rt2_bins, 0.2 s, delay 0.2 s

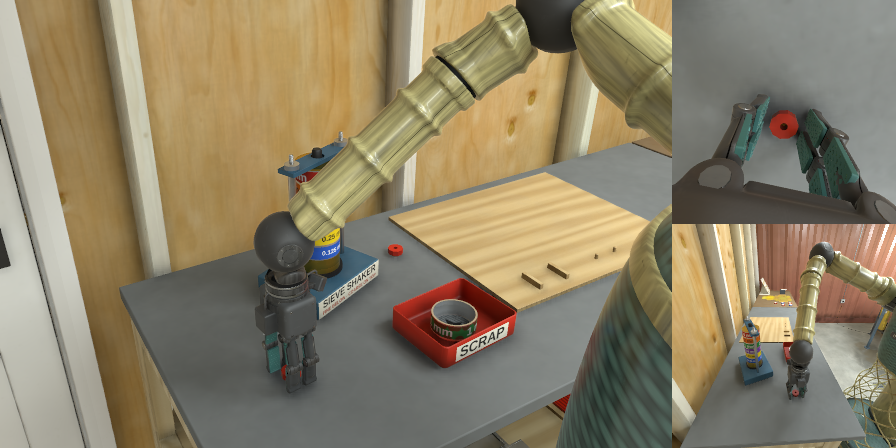R 664 131 21, 0 0 -100, -99 -16 0, 46. Camera -89 432 718, 78 -40 -48, -46 -89 0

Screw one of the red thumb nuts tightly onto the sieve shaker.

0 127 128 128 128 128 129 203
